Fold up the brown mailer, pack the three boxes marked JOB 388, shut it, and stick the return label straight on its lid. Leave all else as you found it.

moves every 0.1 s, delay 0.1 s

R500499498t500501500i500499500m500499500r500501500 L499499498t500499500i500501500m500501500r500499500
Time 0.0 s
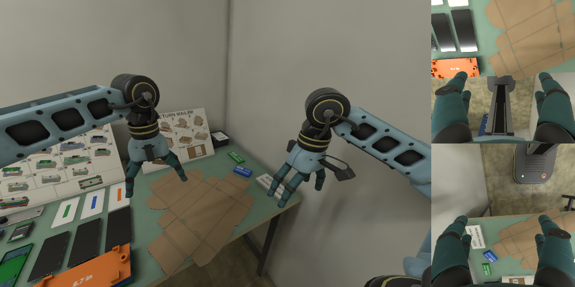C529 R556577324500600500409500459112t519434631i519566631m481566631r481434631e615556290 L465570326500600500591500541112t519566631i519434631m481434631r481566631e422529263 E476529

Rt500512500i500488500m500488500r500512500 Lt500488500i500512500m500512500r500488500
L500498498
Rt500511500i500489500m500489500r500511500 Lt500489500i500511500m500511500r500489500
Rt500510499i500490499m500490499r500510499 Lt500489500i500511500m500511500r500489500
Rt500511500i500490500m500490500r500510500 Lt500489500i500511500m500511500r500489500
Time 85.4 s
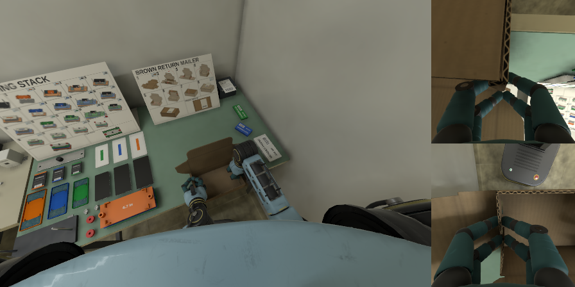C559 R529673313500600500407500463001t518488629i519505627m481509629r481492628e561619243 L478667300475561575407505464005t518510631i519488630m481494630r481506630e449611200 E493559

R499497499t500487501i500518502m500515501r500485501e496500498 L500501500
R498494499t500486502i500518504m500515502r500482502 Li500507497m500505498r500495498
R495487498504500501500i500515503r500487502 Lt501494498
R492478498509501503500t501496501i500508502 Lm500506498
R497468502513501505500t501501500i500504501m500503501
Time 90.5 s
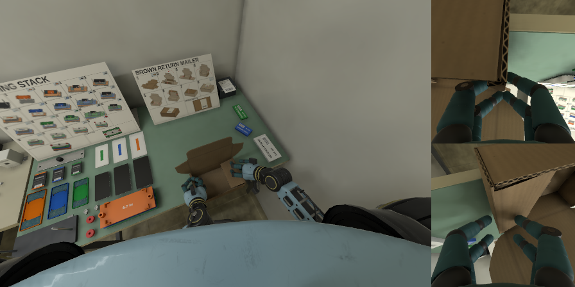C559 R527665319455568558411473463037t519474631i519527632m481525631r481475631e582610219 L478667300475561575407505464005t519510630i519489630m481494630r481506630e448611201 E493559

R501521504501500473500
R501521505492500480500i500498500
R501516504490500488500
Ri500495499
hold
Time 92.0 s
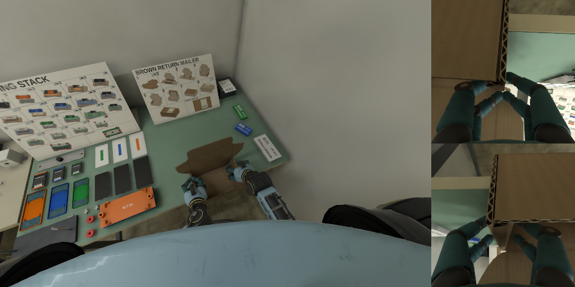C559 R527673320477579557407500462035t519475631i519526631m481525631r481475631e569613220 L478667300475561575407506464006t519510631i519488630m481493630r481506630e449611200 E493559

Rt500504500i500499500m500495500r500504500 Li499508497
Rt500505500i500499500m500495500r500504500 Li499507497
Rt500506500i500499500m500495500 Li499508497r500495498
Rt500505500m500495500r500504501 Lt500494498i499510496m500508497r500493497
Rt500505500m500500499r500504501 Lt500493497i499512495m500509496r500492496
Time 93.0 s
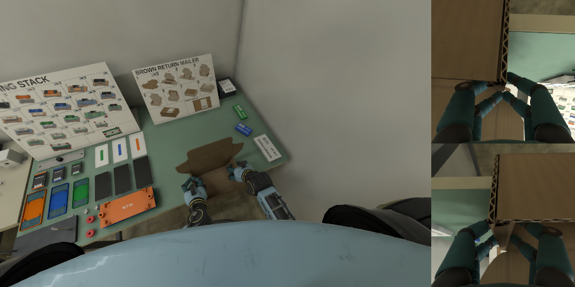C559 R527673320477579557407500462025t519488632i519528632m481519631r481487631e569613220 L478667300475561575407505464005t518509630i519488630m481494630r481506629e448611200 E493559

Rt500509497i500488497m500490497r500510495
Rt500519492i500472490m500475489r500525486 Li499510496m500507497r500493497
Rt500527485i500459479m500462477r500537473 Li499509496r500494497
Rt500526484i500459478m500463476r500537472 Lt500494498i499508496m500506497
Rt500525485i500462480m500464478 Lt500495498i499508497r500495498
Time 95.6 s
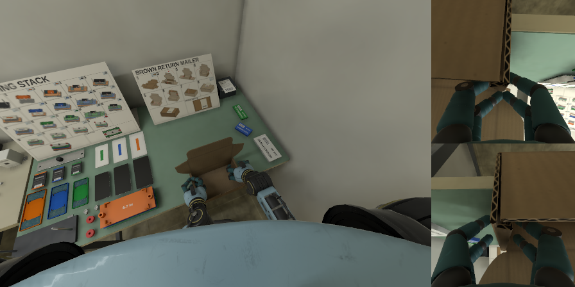C559 R527672320477578558407500462035t519475631i519525631m481525631r481474631e569613219 L478667300475561575407505464005t518510631i519489630m481494630r481506630e448611200 E493559

R502487496516500508500
R502488495519500511500
R503490495521501513500
R503492496521501513500 Lt500495498i499506498m500505498r500496498
R503495497515501509500 Li499506498
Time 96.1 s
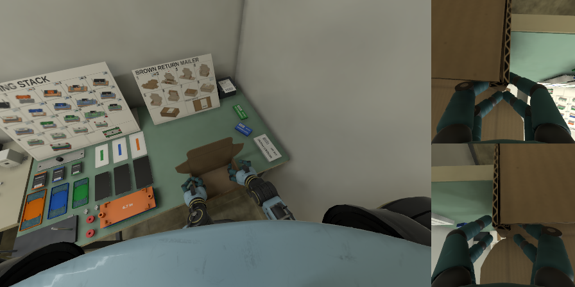C559 R528667319468560573407497462035t519475631i519525631m481526631r481474631e575608212 L478667300475561575407505464005t518510631i519489630m481494630r481506630e448611201 E493559

R501497498 Li499506498m500504498
R500499499504500502500 Li499506497
hold
hold
Li499508497m500506498r500495498
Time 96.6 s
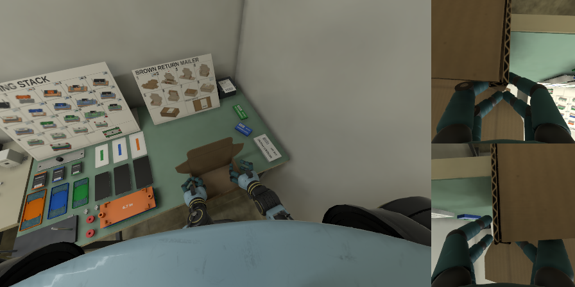C559 R528666318465550579407495462035t519475631i519525631m481526631r481474631e575607211 L478667300475561575407505464006t518510631i519488630m481494630r481506629e448611201 E493559

Rt500505500i500496500m500495500r500504500 Lt501494498i499509497m500507497r500493497
Li499509497
Rt500505500 Lt500493497i499509497
Rt500505500i500496500m500496500r500504500 Lt500494497i499508497r500494497
Rt500505500i500496500m500496500r500504500 Li499508497
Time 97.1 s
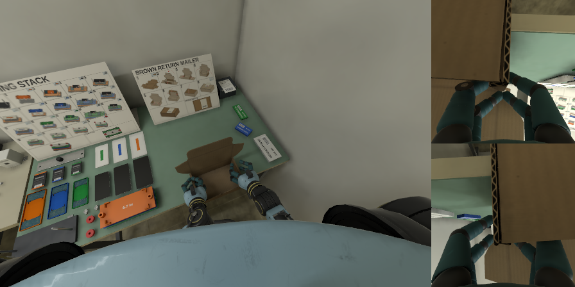C559 R528666318465550579407495462026t519480631i519522631m481521631r481477631e575607211 L478667300475561575407505464005t519510631i519489630m481494630r481506629e448611201 E493559

Rt500505500m500496500 Lt500495498i499508497m500506498r500495498
Rt500505500i500496500m500496500r500504500 Lt500494498i499509496m500507497r500494497
Rt500505500i500496500m500496500r500504500 Lt500492497i499511495m500509496r500492496
Rt500505500m500496500 Li499511496
Ri500496500m500496500r500504500 Li499510496
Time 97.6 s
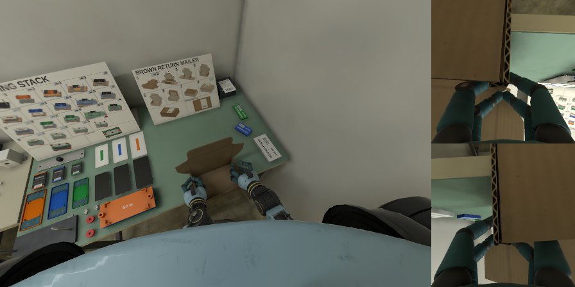C559 R528666318465550579407495462013t519487631i519516631m481516631r481483631e575607211 L478667300475561575407505464005t518510631i519489630m481494630r481506629e448611200 E493559

Rt499500500i500496500m500496500r500504500 Li499510496m500508496
Rm500496501
Rt500499500i500496501r500504501 Lt500493497i499509496r500493497
Rm500501500r500504501
Rt500506498i500494498m500493497r500506498
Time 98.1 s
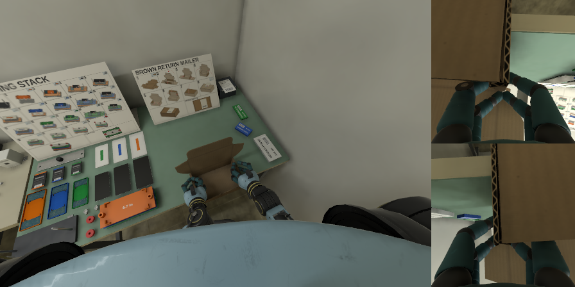C559 R528666318465550579407495462009t519487631i519512631m481511632r481488631e575607211 L478667300475561575407505464005t518510631i519489630m481494629r481506629e448611200 E493559

Rt500513494i500484492m500483491r500515492
Rt500518491i500478487m500476487r500521487
Rt500515493i500481489m500484491r500515491 Li499510496r500492496
R499500500498500500500t500514494i500482490m500485492r500514493
R499502501493500497500t500514494i500481490
R498504503487499495500t500515494i500480490m500484491r500515492
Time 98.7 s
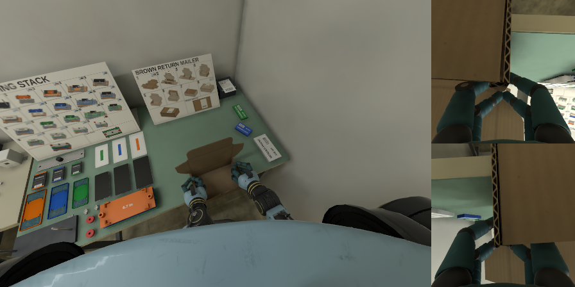C559 R528666318465550579407495462004t519490630i519510630m481505628r481494628e575608211 L478667300475561575407505464005t518510631i519489630m481494629r481506629e448611200 E493559

R498505503484499494500e497507511
R498506503484499494500
R498507503487499495500 Lt501492497i499511496m500509496
Rt501513495i500482491m500486493r500513493
R499504500500500500500 Li499511495
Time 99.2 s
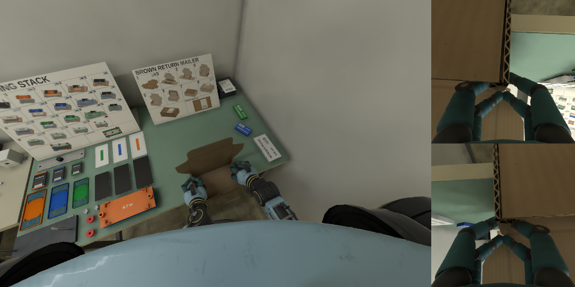C559 R528667319469566568408495462004t518490630i519510630m481504628r481494629e575610215 L478667300475561575407505464005t519510631i519489630m481494629r481506629e448611201 E493559

R500502499506500503500t501512495i500483492m500487494r500512494 Li499511495
R500502499507501503500i500484492m500488494 Li499510496m500508497
R500501499i500485492m500489494r500511494
Rt500511495i500485493r500510495 Lt500493497i499509496m500507497r500493497
Ri500486493m500490494
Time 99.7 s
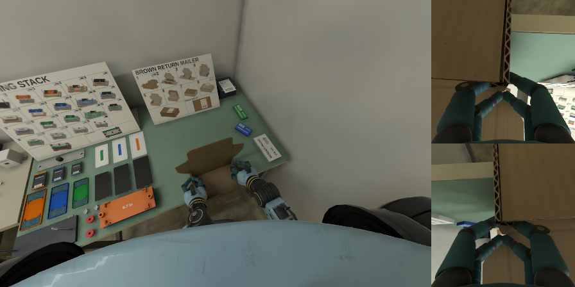C559 R528667319468562572407495462004t518490631i519510630m481505629r481493629e575609213 L478667300475561575407505464005t519510631i519489630m481494630r481506629e448611201 E493559

Rt500510496m500490495 Lt500494498i499508497r500494498
Li499508497
R500501501t501511496i500484493m500489495 L500500502500500501500i499508497m500506497
R503497504502501498500 L503497507500501503500i499508497r500494497
R507493508503503496500 L506493515500502506500t500494498i499507497m500505498r500495498
R512491514503506496500t500510496i499485493 L510491527500505505500t500495498i499506498
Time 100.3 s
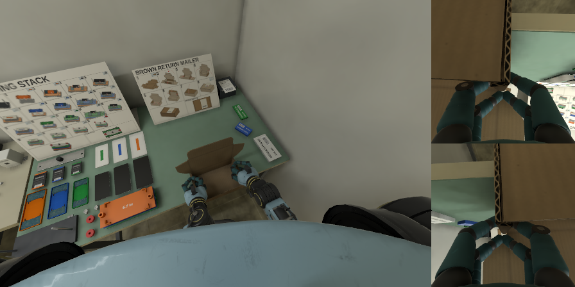C559 R529667319469561573407496463004t519490631i519511630m481505629r481493629e575609213 L479667301474561575407504464005t519510631i519489630m481494630r481506630e449611201 E493559

R515490519502509497500t500509496i499486494m500491496r500509496 L513490535500507503500i499506498m500504498r500496498
R518490523501511499500t500508496i499488494m500492496r500507496 L515490541500509501500i499505498
R519490524501511500500t500508497i499489495m500493497r500506497 L516489544500511500500i499505498m500503498r500497498
R519490525500511500500t500507497m500494497 L516489545500511500500t500496498i499505498
R519490525500511500500t500508497m500493497r500507497 L516489545500512500500t500495498i499505498m500504498
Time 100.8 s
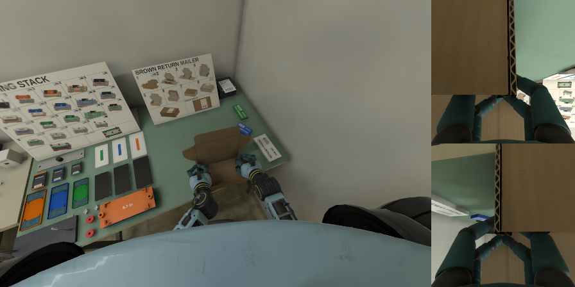C559 R536662328480560577403500476005t519490631i519510630m481505629r481493629e568611214 L485663317481560578403500476006t519510631i519489630m481493630r481506629e453615212 E493559

R519490525500512500500t500509496i499488495m500492496 L516489544500511500500t500494498i499507497m500506498r500495498
R519490525500512500500 L516490544500511499500t500492497i499509496m500508497r500492497
R519489525501512500500 L516489544500511499500t500491497i499510496m500509496r500491496
R518490523500511500500e479505515 L515490541500511499500
R513493516e484504511 L511492529t500492497r500492497
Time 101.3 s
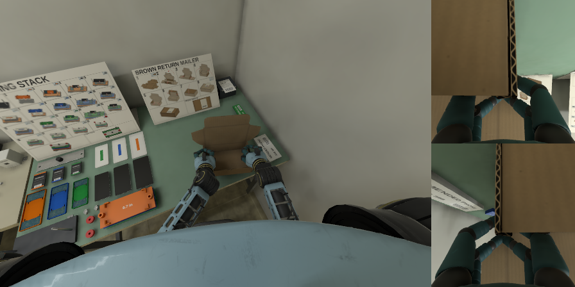C559 R544659338492560579400500491005t519490631i519511630m481505629r481493629e561614220 L491659335492560580400500491005t519510631i519489630m481494630r481506629e455618227 E493559

Ri500487494r500508496 Lt500493497i500508497m500507497r500494497
Lt500494498i500507498m500505498r500495498
Lt500495498i500506498m500504498r500496498
R500498499 Lt500496498i500505498m500503499r500497499
Li500504498r500498499
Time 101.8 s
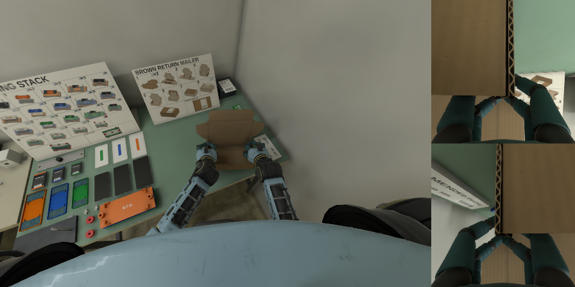C559 R546658340495560580400500494005t519490631i519511630m481505629r481493629e558614221 L493658339496560580400500494005t519510631i519488631m481494630r481506630e455618230 E493559

Lt500497499m500502500 B501500502
Lm500502499 B507503511
Lt500496498i500507497m500504498r500496498 B518509526
Lt500495498m500505498 B530515543
Li500507498 B539519557
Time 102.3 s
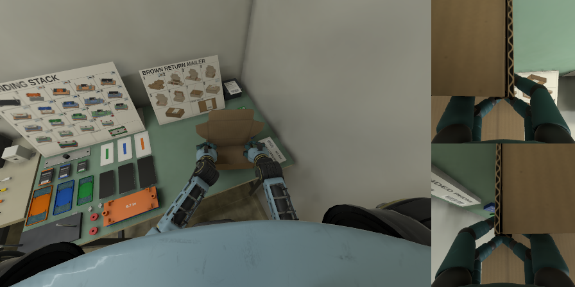C558 R545657341495560580400499494005t519490631i519511630m481505629r481493629e557614221 L492657340495560580400500494006t519510631i519488630m481494630r481507630e454618232 E493559

Lt500495498i500508498m500505498r500495498 B544521565
Lt500494498i500509497m500506497r500494497 B544522566
B541521561
Li500508497r500494498 B535517551
Lt500495498i500507497m500505498r500495498 B525512538
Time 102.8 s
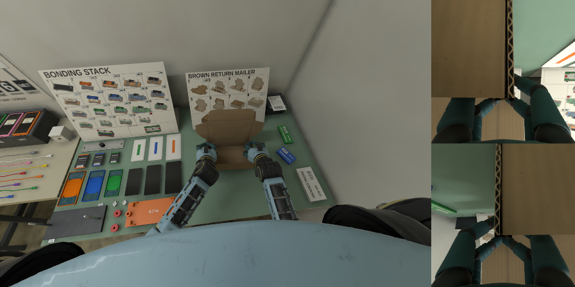C559 R546658340495561579400500494005t519490631i519511630m481505629r481493629e559614217 L493658338496560580400500494005t519510631i519488631m481494630r481506629e456618228 E493559

Lm500504498 B513506520
Li500506498m500503499r500496499
Lt500496499i500505498r500497499
L502499498m500503499
Lt500497499m500503499
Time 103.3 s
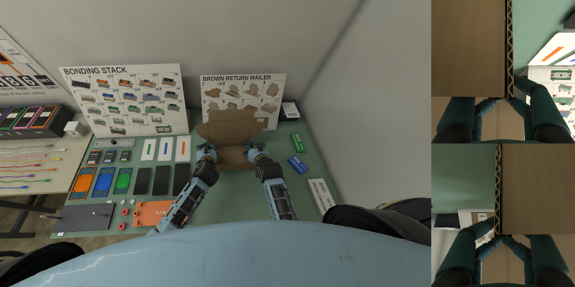C559 R546657340495560580400500494005t519490631i519511630m481505629r481493629e558614221 L493658339496560580400500494006t519510631i519488631m481493630r481507630e454618230 E493559

Li500504499m500502499r500498499
Lt500498499i500503499m500501500r500499500
Li500502499m500500499r500501500
Lt500499499i500502499m500499500
Li500501499
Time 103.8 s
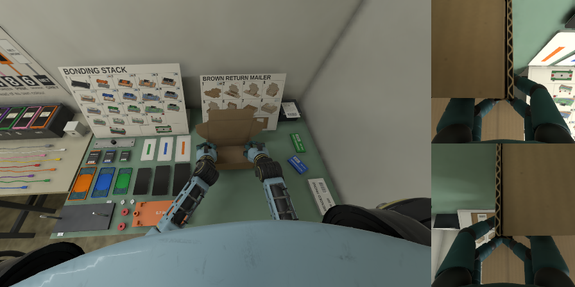C559 R546658340495560580400500494005t519490631i519511630m481505629r481493629e558614221 L493658339496560580400500494007t519510631i519487631m481493630r481507630e455618230 E493559

Li500504499m500501500r500499500
Lt500495498i500508497m500506498r500494498
Lt500493497i500512495m500510496r500491496
Lt500492497r500491496
R500500499 L500500499
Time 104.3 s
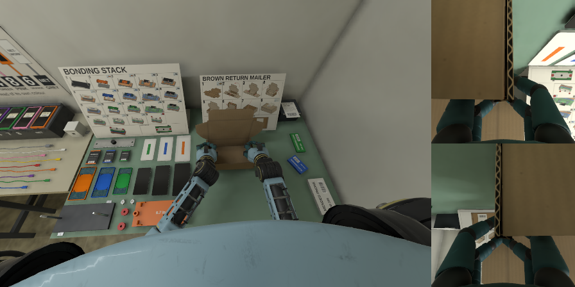C559 R546658340495560580400500494005t519490631i519511630m481505629r481493629e558614221 L493658339496560580400500494005t519509631i519488630m481494630r481506630e455618230 E493559

R500505499e500506500 L500505499t500494498i501509497m500507497r500493497e500506500
R500513499e500514500 L500513499m500506497e500514500
R499522499e500522500 L500522499t500495498i501508497r500494497e500522500
R499526499e500526500 L499526499i501508497m500505498r500495498e500526500
R499524499e500526500 L499524499t500496498i501507497m500504498r500496498e500526500
R500516499e500519500 L500516499t500497499i501506498m500503499r500497499e500519500
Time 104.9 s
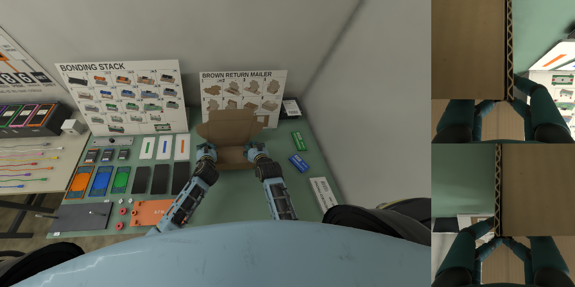C559 R546658340495560580400500494005t519490631i519511630m481505629r481493629e558615221 L493658339496560580400500494005t519509631i519488630m481494630r481506630e455619231 E493559

L500508499i501506498
Lt500496498i501507497m500504498r500496498
Rt500509496i500486493m500491495r500509496
hold
Ri500485493 Lt500495499m500505498r500494498
Rt500510496i500484493m500490495r500511495 Lt500492498i501511496m500509496r500491496
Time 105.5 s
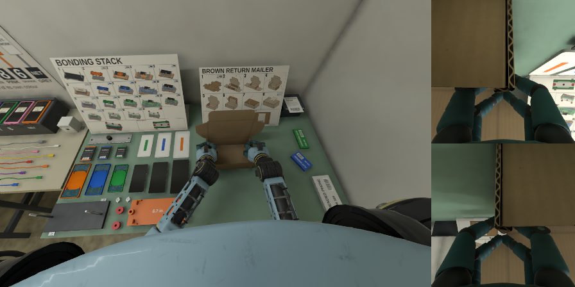C559 R546657341495560580400500494004t518490630i519511630m481504629r481493629e558614222 L493657339496560580400500494005t518510631i519488630m481494630r481506630e455618231 E493559

Rt500509496i500485493r500510495 Li501511496r500490496
Rt500504498i500493497m500496498r500505498 Lt500497498i500505498m500504498r500496498
Rt500499500i500501500m500501500r500499500 Lt500501499i500499500m500499500r500501500
Rt500497500i500503500m500503500r500497500 Lt500503499i500497500m500497500r500504500
R500502499t500496500i500504500m500504500r500495500 Lt500505500i500495500m500495500r500505500
Rt500488500i500512500m500513501r500489501 Lt500513500i500487500m500484501r500513500
Ri500512501m500516502r500488502 Li500489500m500481501r500513501
Ri500508501m500515502r500490502 Lt500508501i500494501r500511501
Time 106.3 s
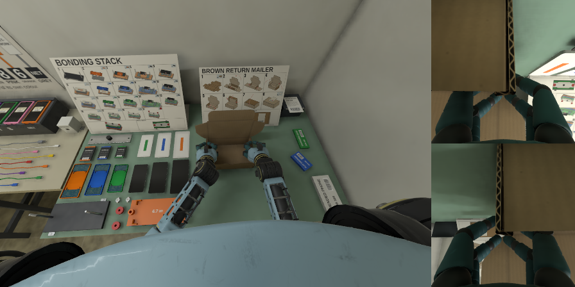C559 R546657340495560580400500494020t518482631i519518631m481512629r481486629e558614221 L493658339496560580400500494022t518518631i519481631m481486630r481514630e454618231 E493559

Ri500503500m500508501r500494501 Lm500494501
hold
Rr500498500 Lm500502500r500502500
R500491500496500500500 L500491498496500500500
R500480501491500499500 L500478497490500500500m500501500
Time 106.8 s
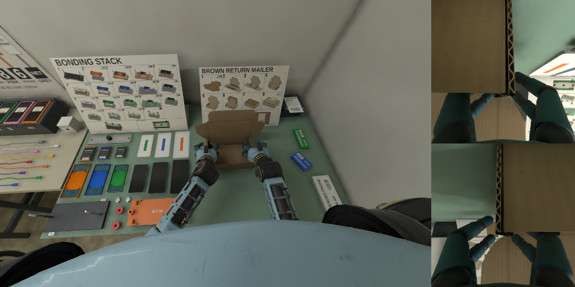C559 R546657340495561579400500494031t518477631i519523631m481523631r481478631e558614222 L493658339496561579400500494030t518524632i519477631m481476631r481523631e455618231 E493559

R503471502487500499500 L496470497487500499500
R507470502486500499500 L492469498486501499500
R512477502488500499500 L488477499488501499500
R514487502492500499500 L486487499
R512498501495500500500 L488498499495500500500
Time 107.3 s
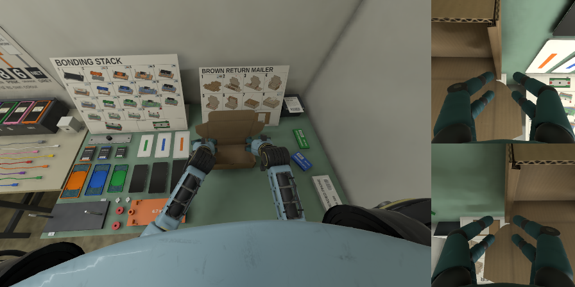C559 R548648341496572569400500494031t518477631i519523631m481523631r481477631e559616227 L490648338497572569400500495030t518524632i519477631m481477631r481523631e456617233 E493559

R507507500 L492508498
R503512498e499500500 L496512498
R501513498 L498514499
R500512499 L499513499
R500514499 L499515499
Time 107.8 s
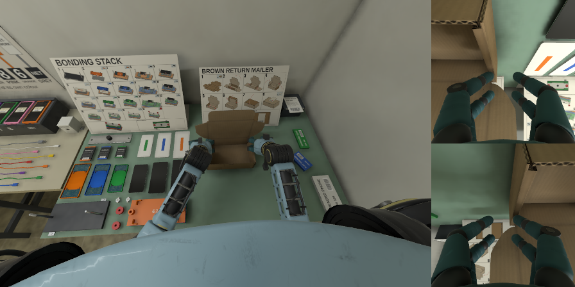C559 R551651342496574567400499494031t518477631i519523630m481523631r481477631e561617230 L488651339497574567400501495030t518524632i519477631m481477631r481523631e455618235 E493559

R500515500 L499515499
hold
Ri500501502 L498513500i500499501
R502512500i500501503
Li500498502
Ri500502504
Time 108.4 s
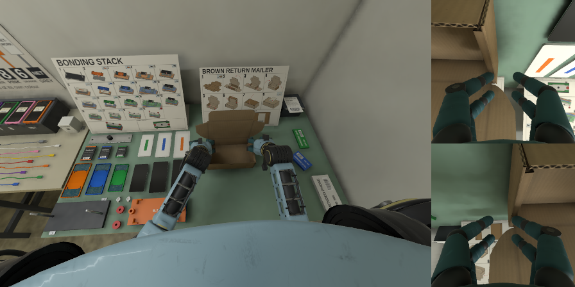C559 R551651343495573568400498495029t518477631i519521629m481523631r481477631e561617231 L489651339498573568400503494030t518524632i519477630m481477631r481523631e455618235 E493559

R502511500t500497500i500507504m500504500r500496500 Lt500501500i500497503m500499500r500501500
R502497500t500485500i500521503m500516500r500484500 L499498500
R503478500t500476500i500536501m500525500r500475500 L498478500i500497503
R516469498492500497500i500539498e504503514 L493462492497509503500i500497503
R534467494483499497500i500522498m500514500e513504530 L486450480495521503500i500498501
R551479492474499497500i500502499e522504545 L480452471492534503500i500501499
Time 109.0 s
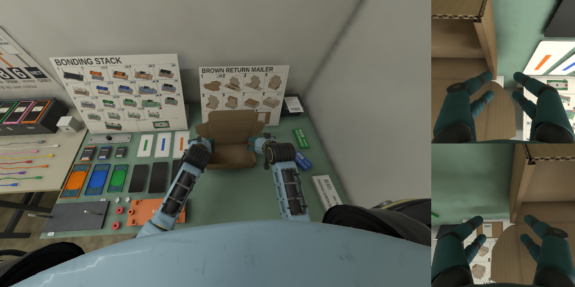C559 R552647341496576565400499495076t518456631i519548632m481542631r481458631e561617229 L487646337498575566400501496034t518524632i519475632m481476631r481524631e454618233 E493559

R562491495470498497500i500493500e530501555 L478457471491543504500
R567500505472499498500i500492500e533497559 L479462481490549504500
R570505516476499499500i500495500e534493559 L480465491489551504500
R569507524481500499500 L481466498488552504500
R568508529485500499500 L482466502489551504500e473482559
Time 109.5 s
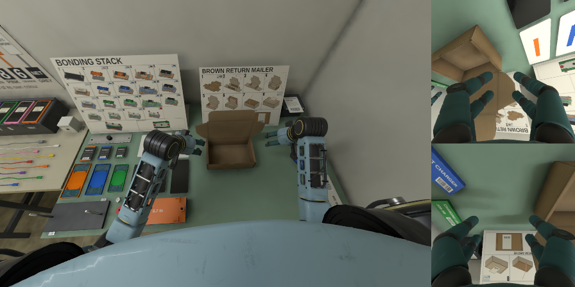C559 R578644342498594533400500493081t518452631i519549631m481548631r481452631e574617254 L480629329529584546416499554033t518524632i519476631m481476631r481524631e435617243 E493559

R566509530487500499500 L485472502491541503500
R566509531488500499500 L490481500495526501500
R565511531489500498500
R564512531489500498500
R551519524491500498500
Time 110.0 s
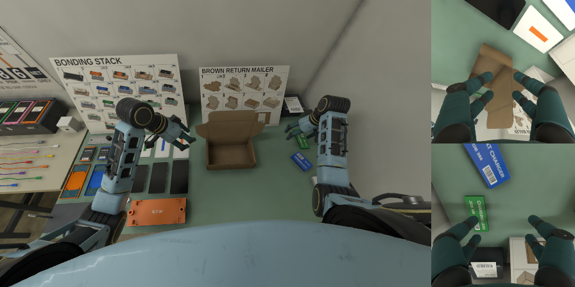C559 R604649354498599514400499492080t518452631i519548631m481548631r481452631e587606275 L476621328541588523446503584033t518524632i519476631m481476631r481524631e430612254 E493559

R535528516
R518527507
R508518502
hold
R500503499500500499500
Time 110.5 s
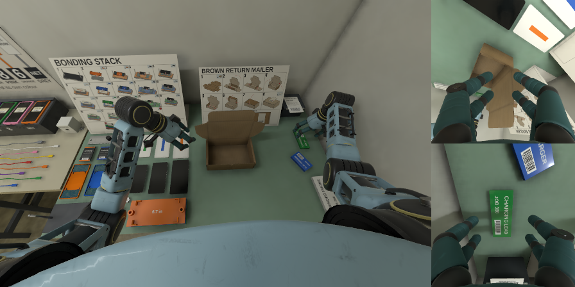C559 R615657359499600508400499492080t518452631i519548631m481548631r481452631e590599283 L476621328541588523446504584033t518524632i519476631m481476631r481524631e430612254 E493559

R499501499
hold
hold
hold
hold
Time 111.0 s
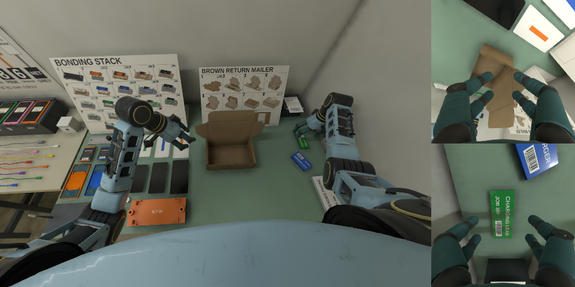C559 R615658360499600507400500492080t518452631i519548631m481548631r481452631e590599283 L476621328541588523446504584033t518524632i519476631m481476631r481524631e430612255 E493559

hold
R498498498 L499500498
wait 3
R499508499501500500500t500504500i500497500m500498500r500503500
R500516500t500506500i500490500m500495500r500506500
R500521500i500495500
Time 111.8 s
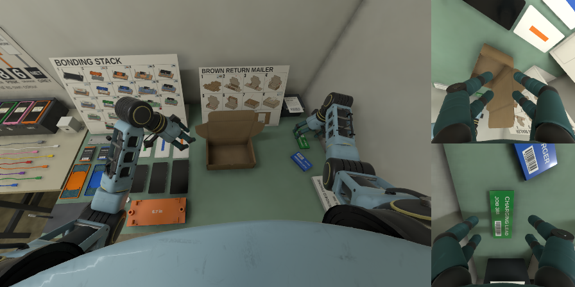C559 R615659360499600508400500492077t518454631i519547631m481547631r481453631e589599283 L476621328541588523446504584033t518524632i519476631m481476631r481524631e430612255 E493559

R500521500501500500500t500506500i500495500m500495500r500506500
R499519499t500505500i500496500m500495500r500505500
R499516499i500496500m500495500r500505500
R499510499t500503500i500496500r500504500
Rt500508500i500488499m500488499r500512499
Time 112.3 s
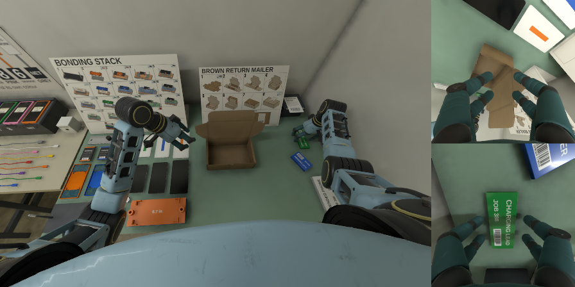C559 R615667360499600508400500492062t518462631i519540631m481540631r481461631e589598285 L476621328541588523446504584033t518524632i519476631m481476631r481524631e430612254 E493559

Rt500500501i500499500m500498500r500501500
hold
Rm500504500
hold
Rt500505499i500495500m500495500r500505500
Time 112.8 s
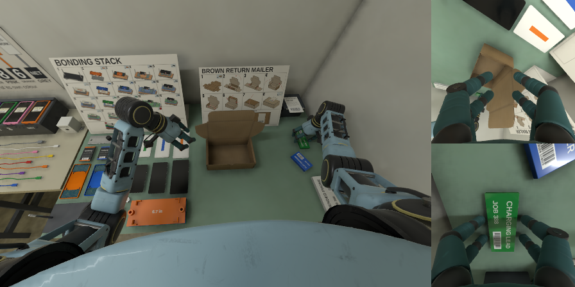C559 R615668360499600508400500492059t518463632i519537631m481537631r481463631e588598285 L476621328541588523446504584033t518524632i519476631m481476631r481524631e430612254 E493559

Ri500495500m500495500r500505500
Ri500495500r500505500
Rt500505500i500495500m500495500r500505500
Rt500505500i500495500m500495500r500505500
Ri500495500m500495500r500505500
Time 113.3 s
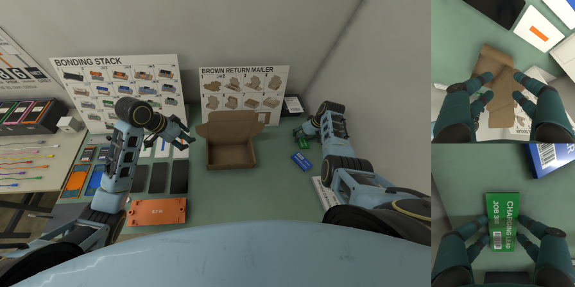C559 R615668360499600508400500492047t518469631i519532631m481532631r481469631e588598285 L476621328541588523446504584033t518524632i519476631m481476631r481524631e430612254 E493559

Rt500499500i500499500m500495500r500505500
Rt500503499i500495499m500495499
Rt500507499i500488498m500489498r500510498
Rt500512498i500482496m500484496r500516496
Rm500484496r500517496
hold
R499498498m500490498r500510498
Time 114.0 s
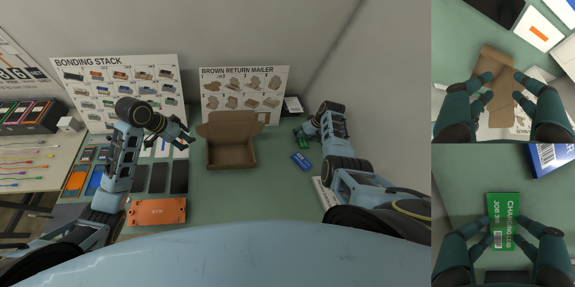C559 R616668360499600509400500492041t518472631i519529631m481523630r481478630e589598285 L476621328541588523446504584033t518524632i519476631m481476631r481524631e430612255 E493559

R499489499i500483496m500494499r500506499
R497476498t500510497i500483495
R490467492t500510498i500485496m500489497r500510497e497511487
R480462484500501500500t500509498i500487496m500490497r500510497 L499499498
R467467473t500510498
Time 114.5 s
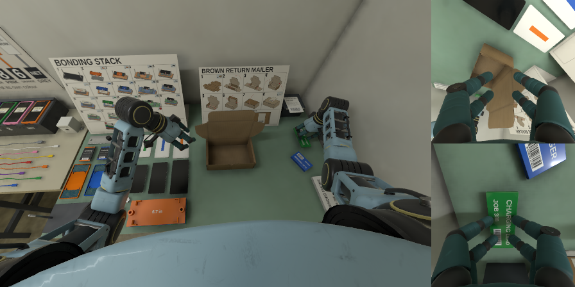C559 R613659358499600509400500492029t518477630i519522630m481513628r481487628e588601281 L476621328541588523446504584033t518524632i519476631m481476631r481524631e429612254 E493559

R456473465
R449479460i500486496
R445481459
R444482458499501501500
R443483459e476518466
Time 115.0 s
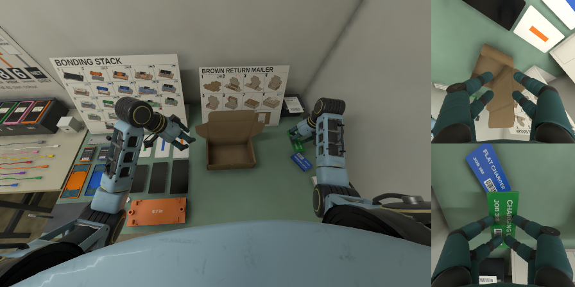C559 R595650345500600509400501493029t518478630i519522630m481509626r481491626e582612265 L476621328541588522446504584033t518524632i519476631m481476631r481524631e430612255 E493559

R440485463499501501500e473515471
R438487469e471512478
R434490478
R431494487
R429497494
